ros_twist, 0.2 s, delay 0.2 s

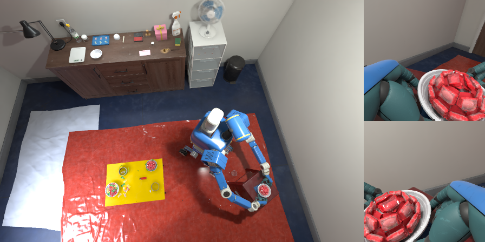R 705 -162 19, -11 76 -64, 99 15 0, 32, tips 15 15 124, 15 80 125, 6 44 72. L 691 -63 20, 11 -76 -64, -99 -14 0, 32, tips 14 -14 124, 15 -79 125, 6 -44 73. Base. Camera -59 -519 1821, -20 29 -94, 82 57 0

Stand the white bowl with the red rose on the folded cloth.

right_twist: {linear: {x: 0.003, y: 0.002, z: -0.038}, angular: {x: 0.00, y: 0.00, z: 0.00}}
right_gripper: {position: 0.031}
right_thumb: {thumb_x: 0.000, thumb_y: 0.000, thumb_z: 0.000}
right_index: {index_x: 0.000, index_y: 0.000, index_z: 0.000}
right_middle: {middle_x: 0.000, middle_y: 0.000, middle_z: 0.000}
left_twist: {linear: {x: -0.002, y: 0.003, z: -0.041}, angular: {x: 0.00, y: 0.00, z: 0.00}}
left_gripper: {position: 0.031}
left_thumb: {thumb_x: 0.000, thumb_y: 0.000, thumb_z: 0.000}
left_index: {index_x: 0.000, index_y: 0.000, index_z: 0.000}
left_middle: {middle_x: 0.000, middle_y: 0.000, middle_z: 0.000}
cmd_vel: {linear: {x: 0.000, y: 0.000}, angular: {z: 0.00}}
